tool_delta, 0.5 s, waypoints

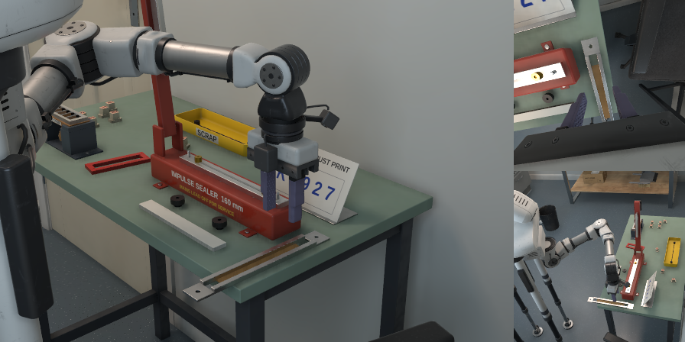R 37 522 1042, 1 100 -1, 67 -1 -74, 48. Base. Camera 609, 0 40 92, 100 1 0

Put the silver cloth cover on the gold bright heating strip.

R502498571500500501500 B500500500
